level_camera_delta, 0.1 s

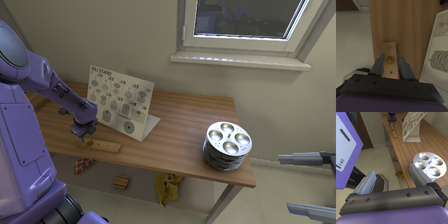R 267 321 133, -76 56 33, 32 -12 94, 94. L -386 524 428, -37 91 17, 42 1 91, 41. Base. Head 27 41. Camera 1412, 0 66 75, 100 0 0

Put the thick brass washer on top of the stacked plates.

R500500500 L497508499502504502500 B500500500
